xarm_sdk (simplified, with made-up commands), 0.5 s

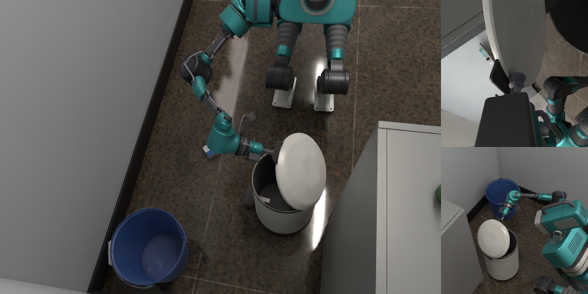R 597 -66 536, -6 91 -40, -19 -41 -89, 40. Camera 1072 -13 1546, -42 -20 -89, -19 97 -13
arm.set_servo_cartesian([597.4, -66.5, 536.1, -114.2, 11.3, -1.0])
arm.set_gripper_position(850)

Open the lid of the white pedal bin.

arm.set_servo_cartesian([609.6, 39.6, 588.8, -116.3, 7.7, 0.0])
